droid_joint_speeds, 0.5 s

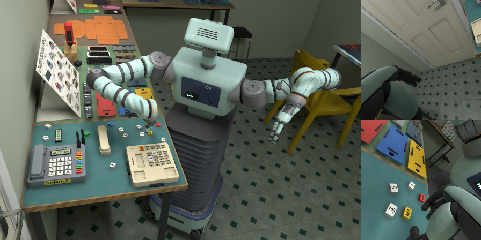R joints 89 56 -67 116 -100 127 30, 351 -140 62, 1 0 -100, -99 -14 -1, 20, tips 14 17 90, 14 62 92, 6 37 62. L joints 86 130 -44 125 142 -80 40, 378 361 273, 0 0 -100, -98 19 0, 81, tips 13 10 103, 18 -89 104, 3 -90 105. Torso joints 167. Base. Camera 1299 288 933, -76 -23 -61, -38 92 11

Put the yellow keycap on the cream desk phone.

[0.09, -0.02, -0.09, 0.27, -0.05, 0.06, -0.21, 0.75, 0.000, 0.000, 0.000, 0.000, 0.000, 0.000, 0.000, 0.000, 0.000, 0.00, 0.00, 0.00, 0.00, 0.00, 0.00, 0.00, 0.00, 0.000, 0.000, 0.000, 0.000, 0.000, 0.000, 0.000, 0.000, 0.000, 0.000, 0.000, 0.000, 0.000]
